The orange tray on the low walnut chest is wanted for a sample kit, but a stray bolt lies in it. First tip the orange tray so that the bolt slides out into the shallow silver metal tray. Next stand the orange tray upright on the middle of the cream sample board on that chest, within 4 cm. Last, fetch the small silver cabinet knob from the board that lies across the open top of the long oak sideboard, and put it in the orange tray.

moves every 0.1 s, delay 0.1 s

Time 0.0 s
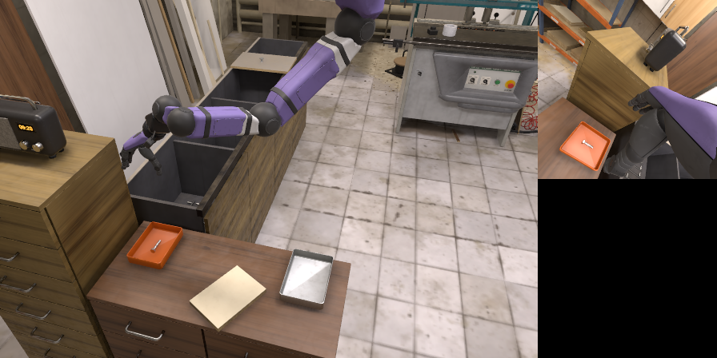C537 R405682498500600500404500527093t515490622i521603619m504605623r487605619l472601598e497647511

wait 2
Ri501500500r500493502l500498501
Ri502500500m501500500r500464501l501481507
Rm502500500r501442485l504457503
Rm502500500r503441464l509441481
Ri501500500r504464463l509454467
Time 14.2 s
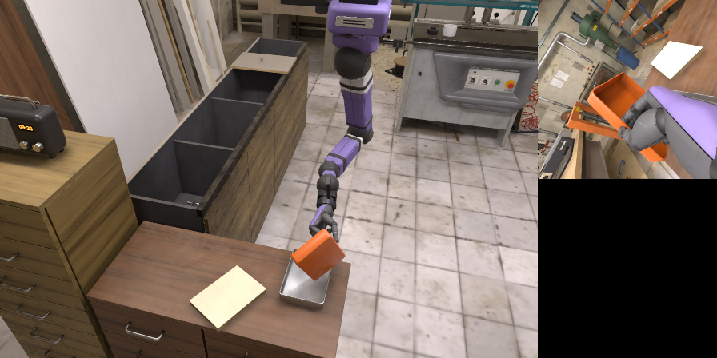C537 R548730471546503411416534458000t515540622i523553621m506550622r492528565l483531557e589712599

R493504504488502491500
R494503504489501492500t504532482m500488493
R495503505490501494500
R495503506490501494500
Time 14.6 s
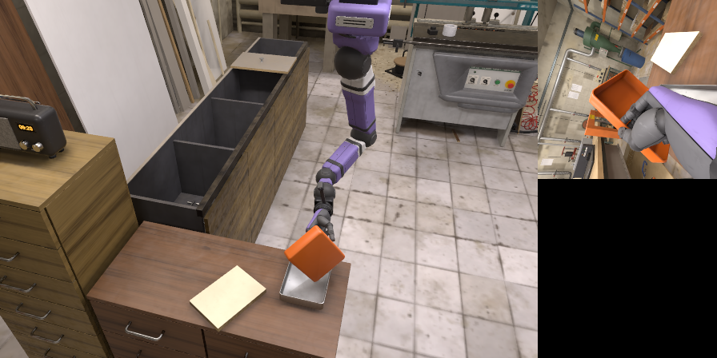C537 R546731473542481411419536454000t515539622i522552620m505550621r492528565l483531557e591713595

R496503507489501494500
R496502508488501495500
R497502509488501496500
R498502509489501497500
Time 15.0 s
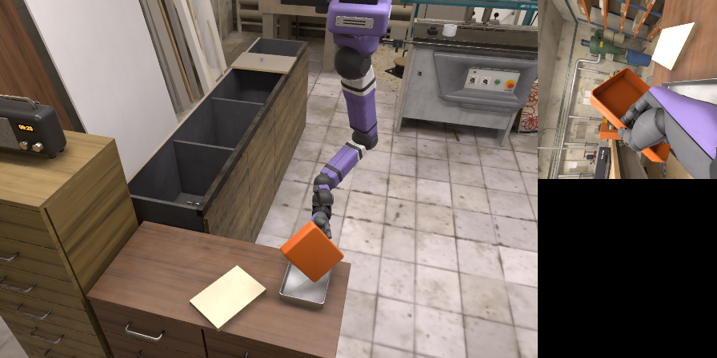C537 R544732476539465415421536449000t515539622i522552620m505550621r492528565l483531557e592714591

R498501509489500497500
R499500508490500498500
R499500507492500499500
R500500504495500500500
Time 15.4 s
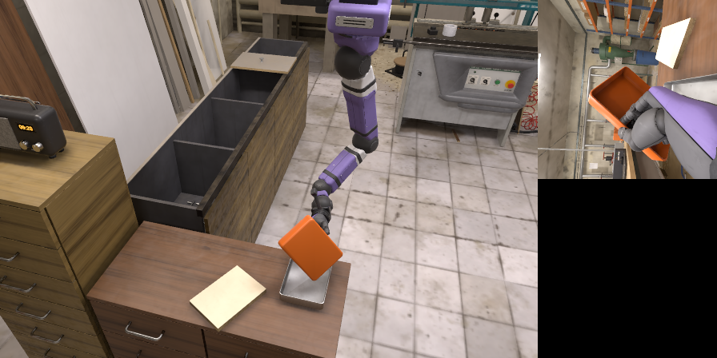C537 R543732480536450421423531445000t515539622i522552620m505550621r492528565l483531557e592715587

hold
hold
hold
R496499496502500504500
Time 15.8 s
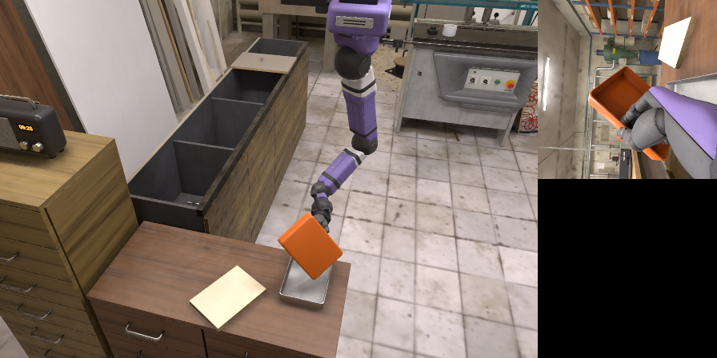C537 R543731481536447423422529444000t515539622i522552620m505550621r492528565l483531557e591715586

R492498492505501507500
R487497488507501511500t503533481i497484493m500489493
R486497486509501514500
R483497484510501516500
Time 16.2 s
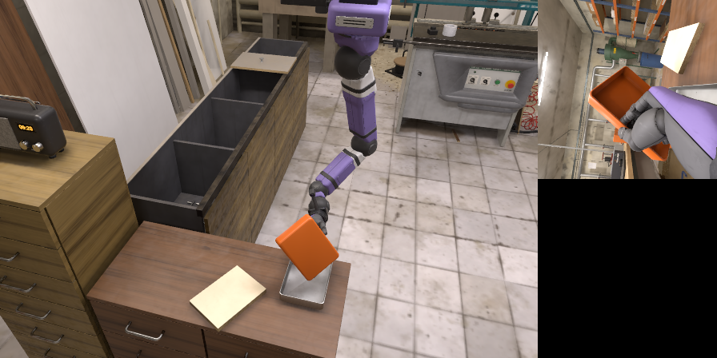C537 R540731478540455420420525446000t514539622i522552620m505550622r492528565l483531557e590716584

R482498485511501517500
R481499486512500517500
R480500487512500517500
R480501487512500517500
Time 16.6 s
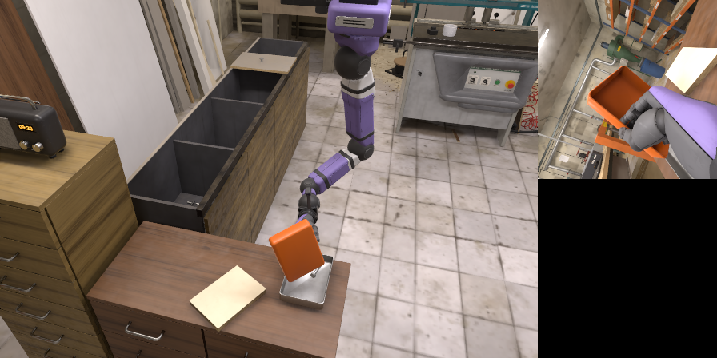C537 R533731472547478415415514449000t514539622i522551620m505550621r492528565l483531557e586717579

R480502488512500516500
R480502489512500516500
R479503489512499517500
R479504490513499517500
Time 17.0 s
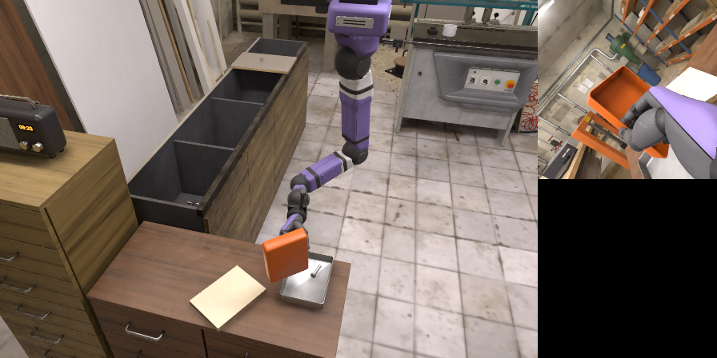C537 R525733467550504413413502450000t514539622i522551620m505550621r492528565l483531557e580719575

R479504491513499516500
R479505493513499516500
R479506494513499516500
R479507494513498516500
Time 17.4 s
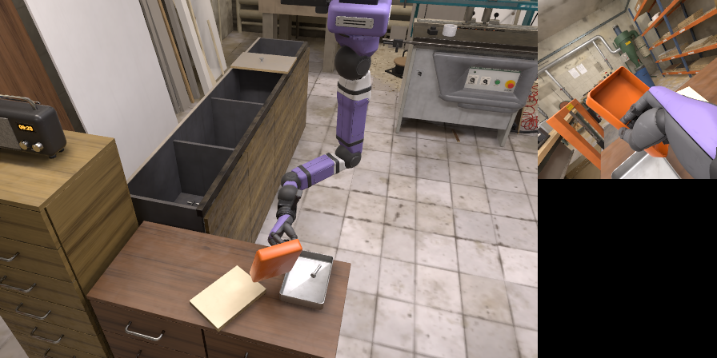C537 R516736463547531417415491448000t514539622i522551620m505551622r492528565l483531557e573720571

R479507494513498516500
R478507495513498516500
R479508496514498515500
R479508497514497515500
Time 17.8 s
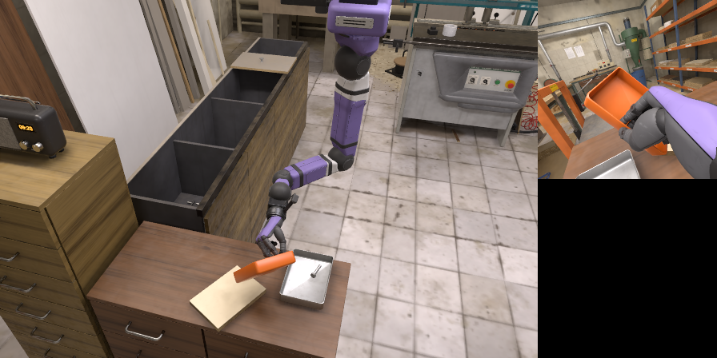C537 R507740461539555427420482443000t513539622i522551620m505551622r492528565l483531557e565720567

R478508497514497515500
R478508498514497515500
R479508499514496515500
R478508500514496515500
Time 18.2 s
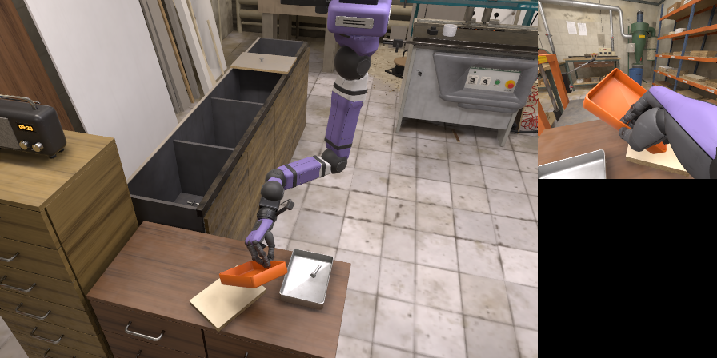C537 R498745461528576441426478436000t513539622i522551620m505551622r492528565l483531557e559720563

R477508500514496514500
R479509501514495513500
R478509502515494513500
R478510503515494513500
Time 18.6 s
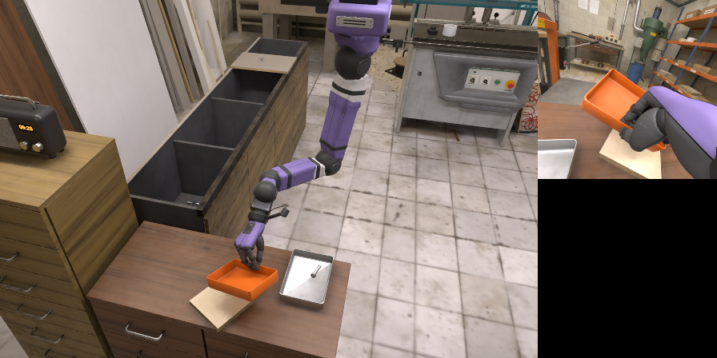C537 R488749461515590459435478427000t513540621i522551620m505552622r492528565l483531557e552719558

R478512503515494513500
R480515503514493512500
R481518504513493511500
R486522504510493508500
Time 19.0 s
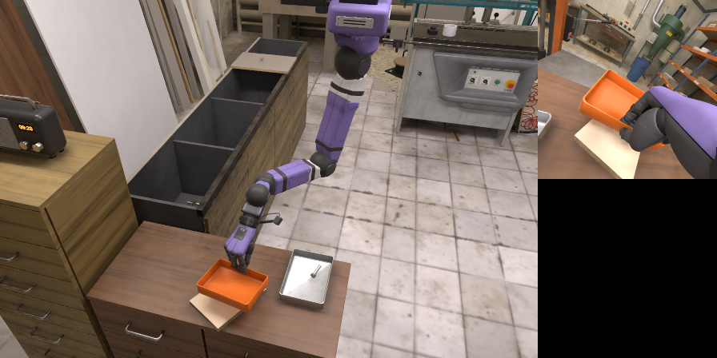C537 R479754463501598480446484417000t512540621i522551620m505553622r492528565l483531557e547717554

R492524502507494505500t507532482m500485492
R497522501
R500517500501498501500t505525487i498489495m500488494
R501510500t501509497i499496499m500496498r500500499
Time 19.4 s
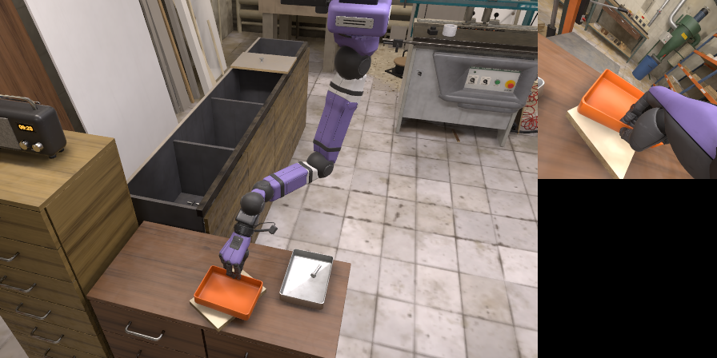C537 R474764465494599491454489412000t512540621i522551620m505553623r492528565l483531557e545716552

Rt500499500i500501500m500501500r500499500l499500500
Rt500498500i500502501m500502500r499500500l499500500
Rt500497500i500503501m500503500r500501500l501500500
R501502501t500497500i500504501m500504500r500501500l501500500
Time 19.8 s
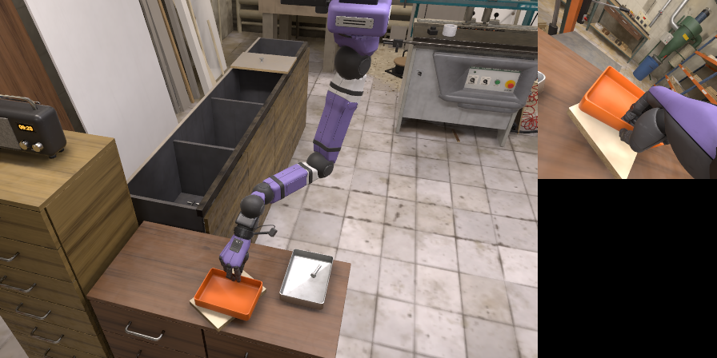C537 R474766465494599491455489411001t512538622i523552620m505555623r492528565l482531557e545716552

Rt501491500i500512502m501510500r500500503l500500502
Rt502493500m501509500l500500508
Ri501508501m501506500r499502509l500500506
Rt502499500r499502507l500501509
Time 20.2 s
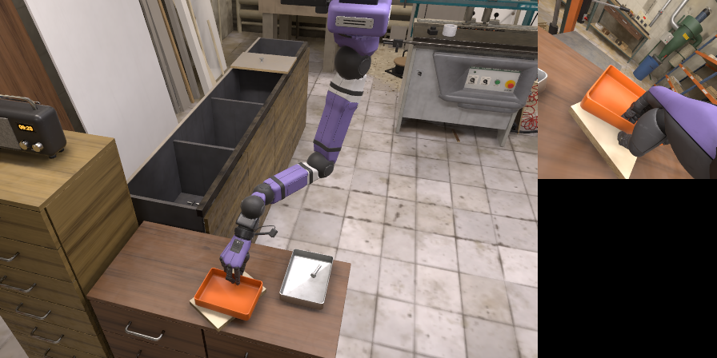C537 R475766465494599491455489411018t513530622i523563623m505564623r492528567l482531560e545716552

Rr500501505
Rr500501503l500502504
Rr500501503l500501502
Rl500501502
hold
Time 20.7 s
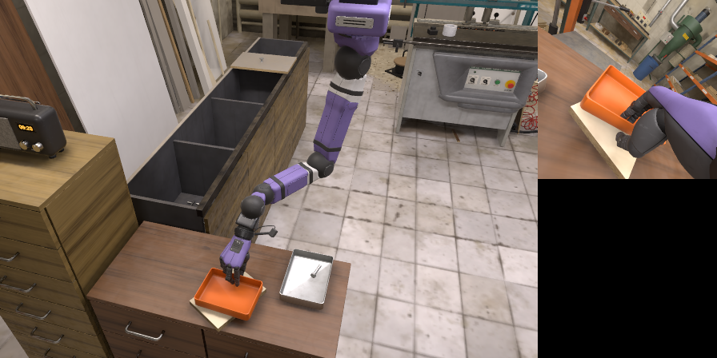C537 R475766465494599491455489411022t515529622i524566623m506566623r492531577l482532568e545716552

Rl500500502
hold
R501498500500501500500
R502490497499503500500
R502480496499505499500
R496473507500510499500
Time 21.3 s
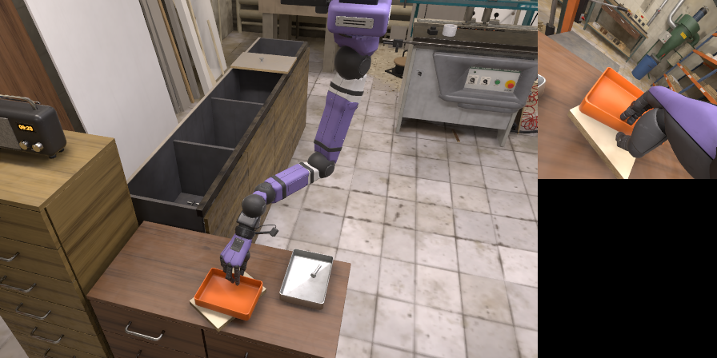C537 R475764464494599490453489413022t515529622i524566623m506566623r492531578l482532570e546717552

R487470522500514498500t500496500i500505500m500504500
R481476537501517498500t500488500i500513500m500512500
R475482546501517498500t500486501i500516500m500514500
R475489550502516499500t500490500i500511499
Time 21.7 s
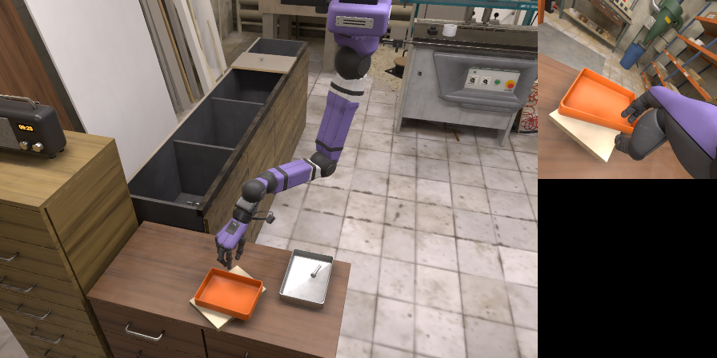C537 R469753474495600492436490424038t515522622i524575624m506574623r492531578l482532570e548717554

R474492552502516499500t500495500
R475494552502515499500i500500499
R475495553502514499500
R475496553502514499500
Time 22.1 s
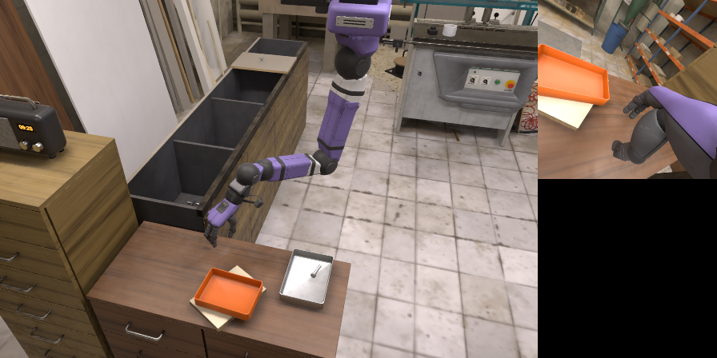C537 R459749496495600494421493440052t515515622i524582623m506581623r492531578l482532570e550718559

R476498553502514499500
R477498554502513499500
R478497554502513499500
R478497554502513499500
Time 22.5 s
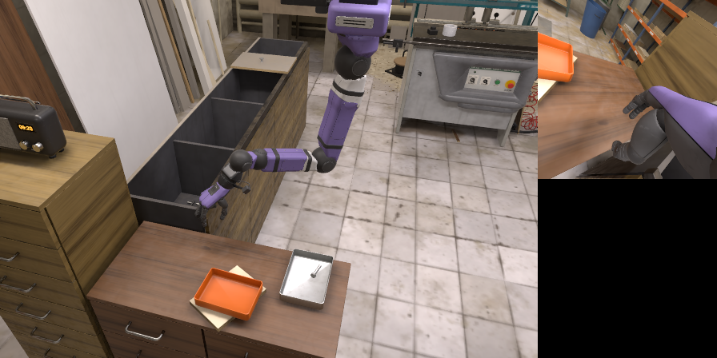C537 R450749518496600497410495456052t515514622i524581623m506581623r492531578l482532570e549718562

R479498554502513500500
R479498555502512500500
R481497555502512499500
R480496556501513499500
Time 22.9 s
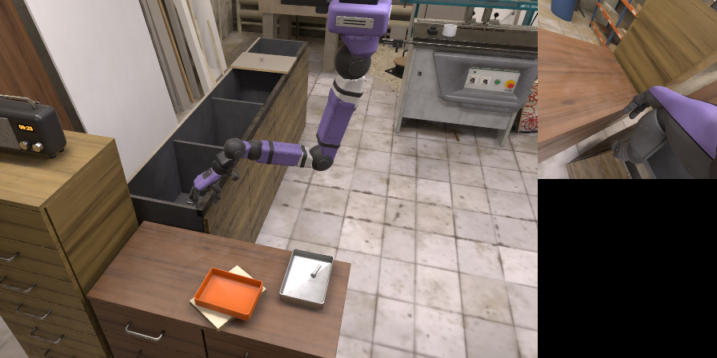C537 R441748540497600500404497472052t515514622i524581623m506581623r492531578l482532570e547718565

R482497556501513500500
R483498556501512500500
R484497556501511500500
R484496557501511499500
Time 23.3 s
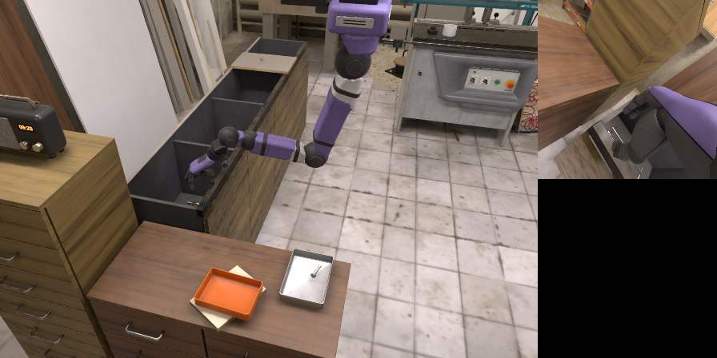C537 R434747563498600501401498490052t515514622i524581623m506581623r492531578l482532570e542717569

R485495557501512499500
R486495557501512499500
R487495557501511500500
R488495557501511500500
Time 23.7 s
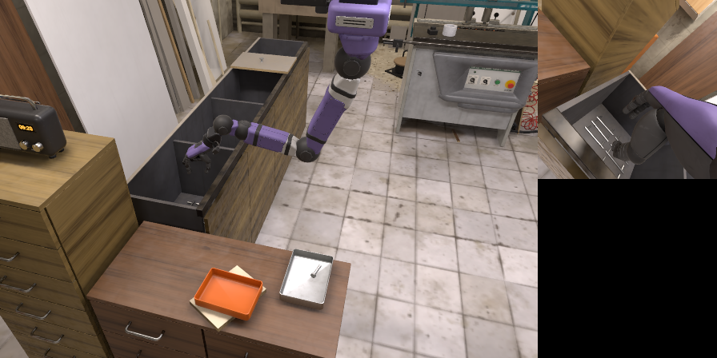C537 R428745586499600502400499506052t515514622i524581623m506581623r492531578l482532570e536715574

R489494557501511500500
R490494557500511500500
R491493558500511500500
R491493558500511500500
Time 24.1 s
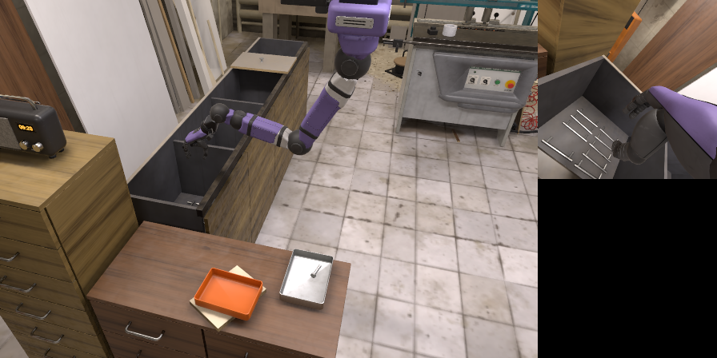C537 R423743610500600502402499522052t515514622i524581623m506581623r492531578l482532570e529711581

R491492557500511500500
R492492558499511500500
R494492558499511500500
R495491558500511500500
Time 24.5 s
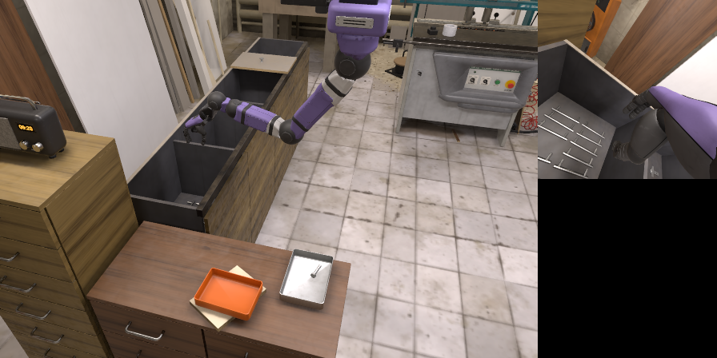C537 R420740633500600501407500537052t515514622i524581623m506581623r492531578l482532570e521705590

R496490556500511500500
R497490552500510500500
R499491547500508500500
R501493536500507500500
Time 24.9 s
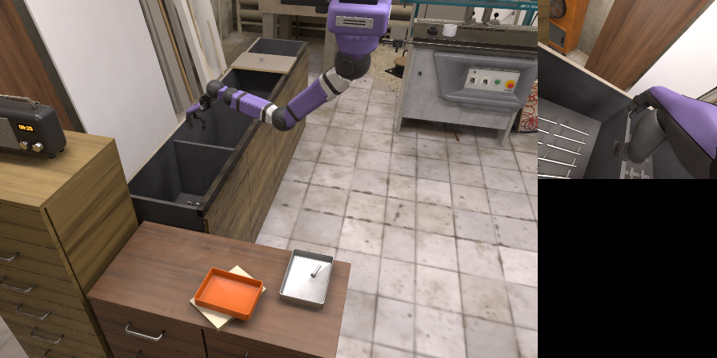C537 R418736656501600500413501550052t515514622i524581623m506581623r492531578l482532570e514697601

R502495525500505501500
R501497512
hold
hold
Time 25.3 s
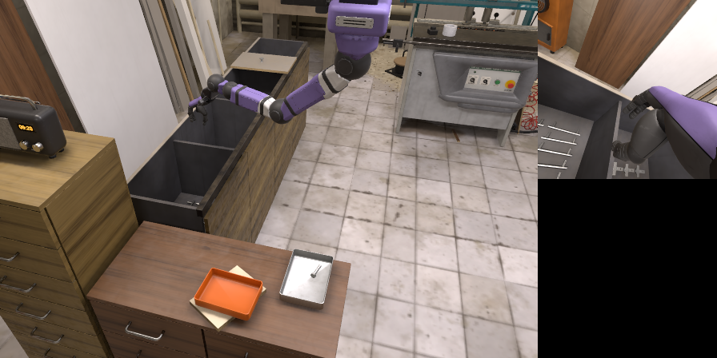C537 R419734665500600500416500555052t515514622i524581623m506581623r492531578l482532570e512692606

hold
hold
B500498500
B500494500
B500488500
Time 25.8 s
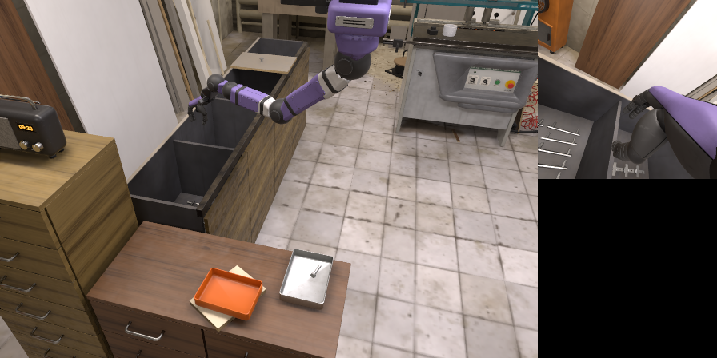C537 R418734665500600500416500555052t515514622i524581623m506581623r492531578l482532570e512692606

B500483500
B500478500
B500473501
B500468501
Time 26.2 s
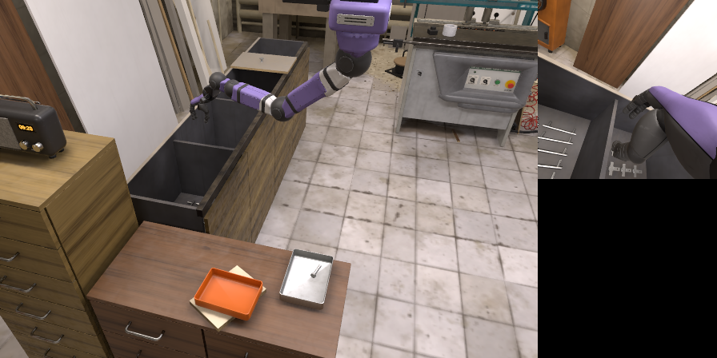C537 R420734671500600500416500555052t515514622i524581623m506581623r492531578l482532570e514692612

B501464501
B501460500
B500455500
B499451500
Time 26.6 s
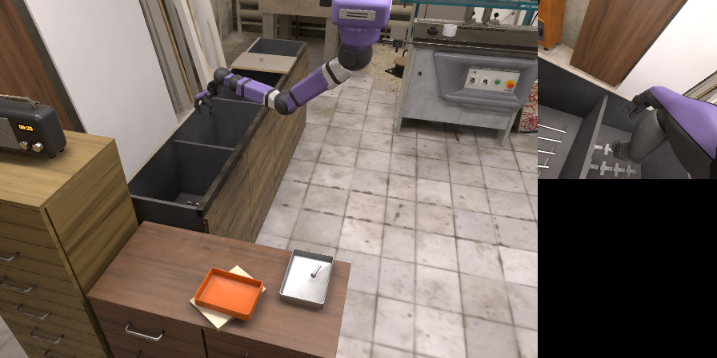C537 R423734684500600500416500554052t515514622i524581623m506581623r492531578l482532570e517692626

B500447501
B500444501
R500500501 B500440501
B500437501
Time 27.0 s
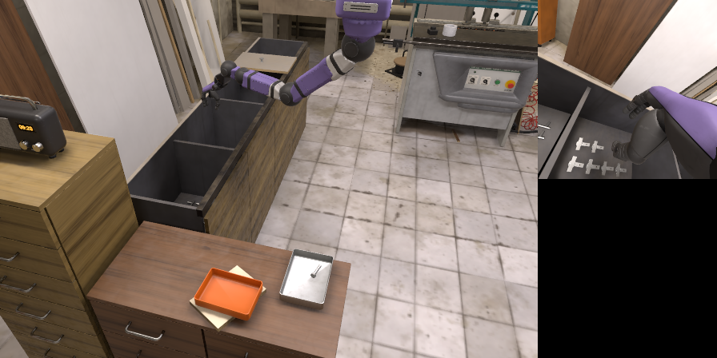C537 R429734705500600500416500554052t515514622i524581623m506581623r492531578l482532570e523692647

B500434501
B500431501
B500429501
B500427501
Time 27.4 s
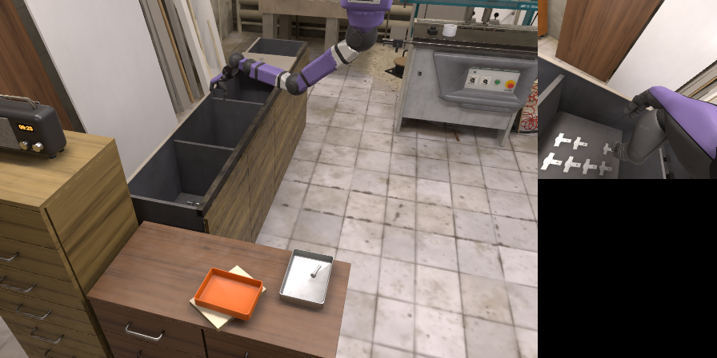C537 R437734730500600500416500554052t515514622i524581623m506581623r492531578l482532570e531692672

B500425501
B499423501
B499422501
B500421501
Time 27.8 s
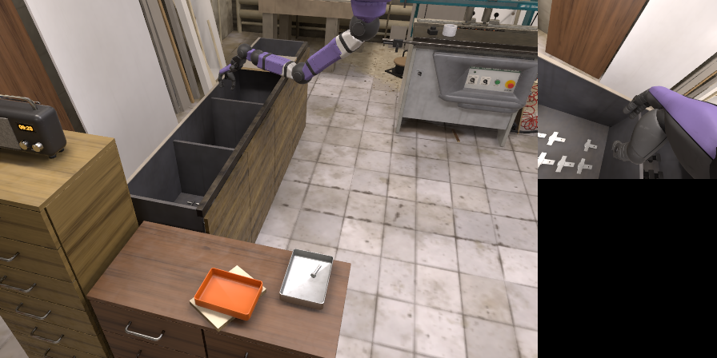C537 R445734760500600500416500554052t515514622i524581623m506581623r492531578l482532570e539692702

B500421501
B499420501
B499420501
B499421501
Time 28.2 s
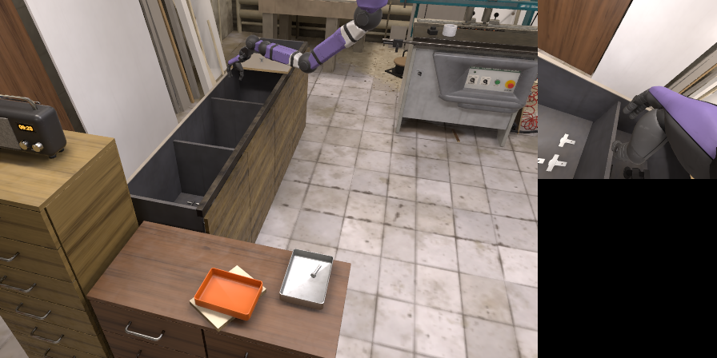C537 R454734790500600500416500554052t515514622i524581623m506581623r492531578l482532570e548692733

B499422501
B500423501
B500424501
B499425501
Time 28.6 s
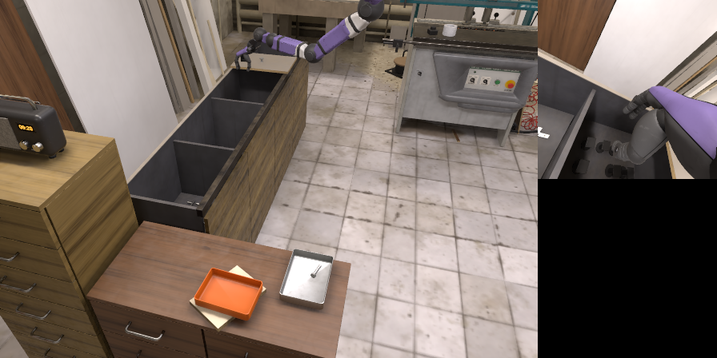C537 R462735821500600500415500553052t515514622i524581623m506581623r492531578l482532570e556692764

B498427501
B499430501
B499433501
B499436501
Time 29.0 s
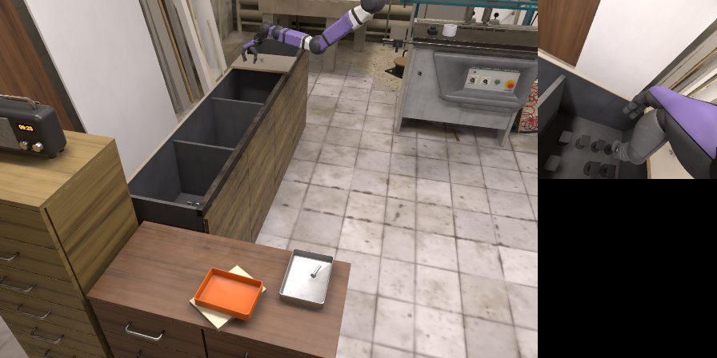C537 R471734850500600500415500553052t515514622i524581623m506581623r492531578l482532570e565692793

B499438500
B499441500
B499445501
B500449501
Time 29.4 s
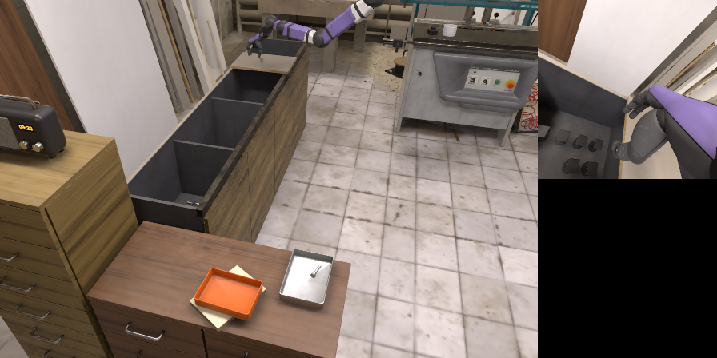C537 R477734875500600500415500553052t515514622i524581623m506581623r492531578l482532570e572692818

B500453501
B499457500
B499462500
B499467500
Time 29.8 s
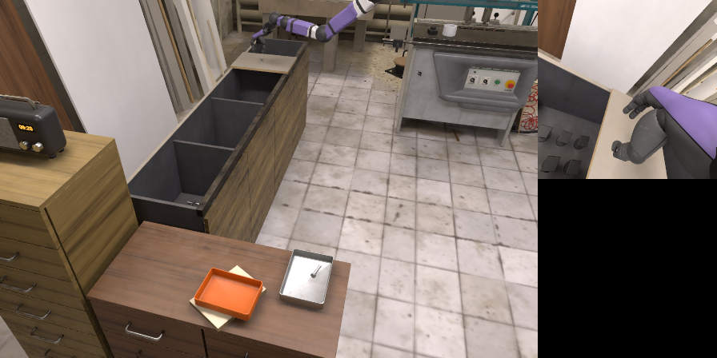C537 R482734893500600500415500553052t515514622i524581623m506581623r492531578l482532570e577692837

B499471501
B500475501
B500480500
B500486500
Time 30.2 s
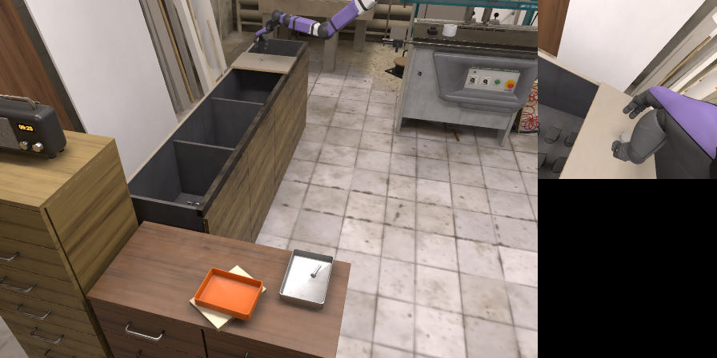C537 R486735905500600500415500553052t515514622i524581623m506581623r492531578l482532570e580692849

B500491500
hold
hold
hold
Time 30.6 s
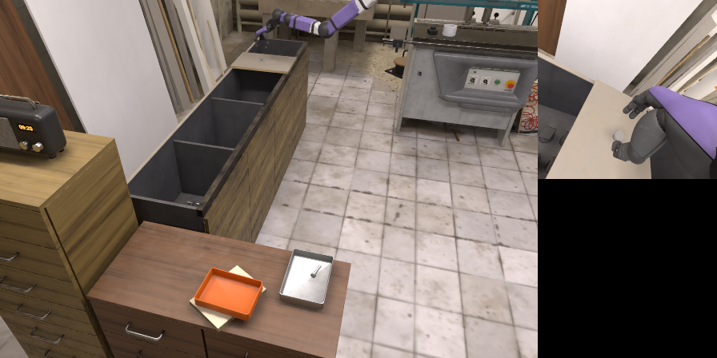C537 R487734909500600500415500553052t515514622i524581623m506581623r492531578l482532570e581692853

hold
hold
R500501500
R500506500e500506500
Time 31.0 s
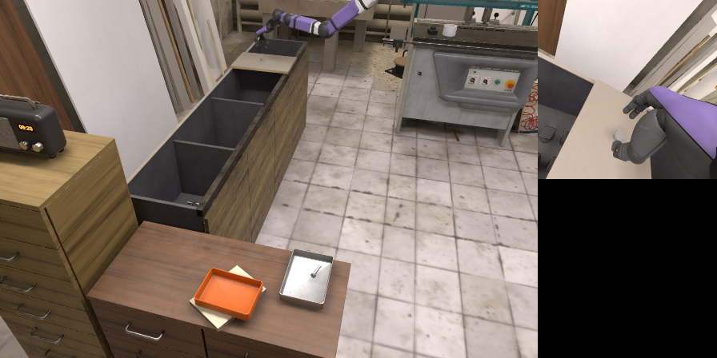C537 R487734909500600500415500553052t515514622i524581623m506581623r492531578l482532570e581692853

R500513500e500513500
R500515500e500516500
R500509500e500510500
hold
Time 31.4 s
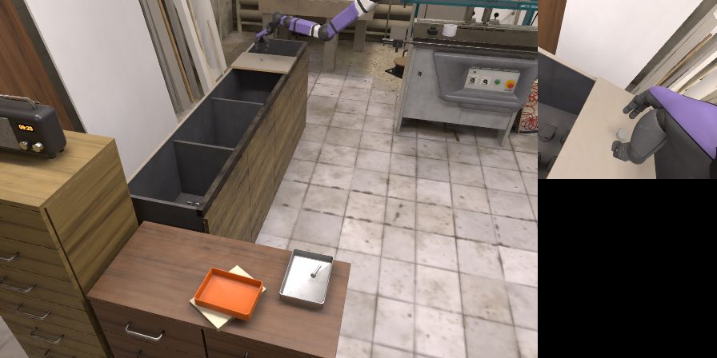C537 R487739909500600500415500553052t515514622i524581623m506581623r492531578l482532570e581696853

hold
hold
hold
R500501501
R499507507
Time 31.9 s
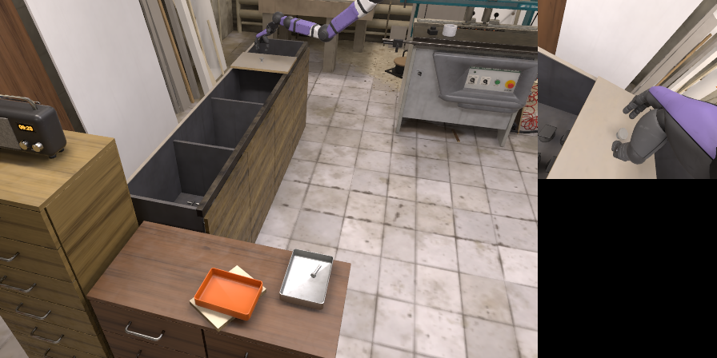C537 R487739909500600500415500553052t515514622i524581623m506581623r492531578l482532570e581697853

R499513515
R498519523
R498523525
R498520522
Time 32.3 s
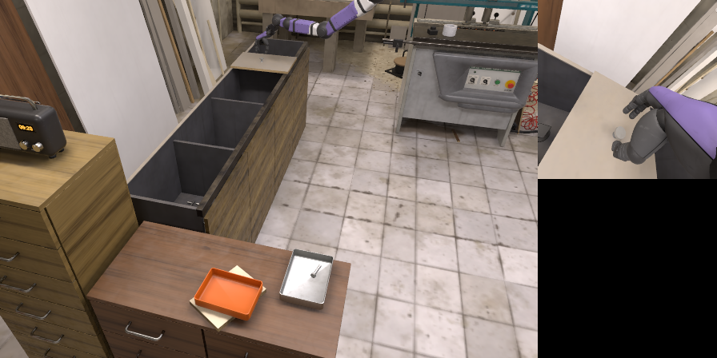C537 R486746916500600500415500553052t515514622i524581623m506581623r492531578l482532570e580693856

R499515517
R499508509
hold
hold
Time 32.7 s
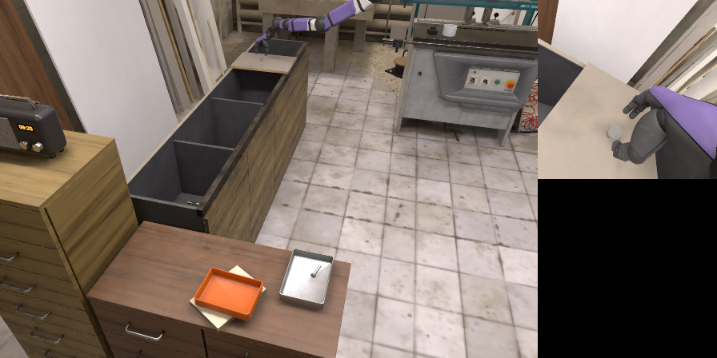C537 R486751922500600500415500553052t515514622i524581623m506581623r492531578l482532570e577686862

hold
R500509500
R500517501
R500520501
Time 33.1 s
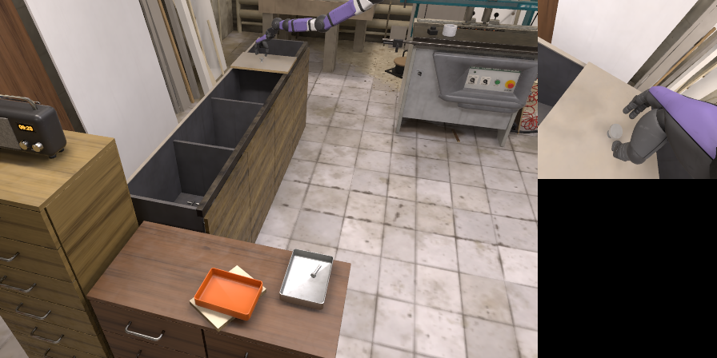C537 R486753921500600500415500552052t515514622i524581623m506581623r492531578l482532570e577686862

R500515502501500500500
R500509501
hold
hold
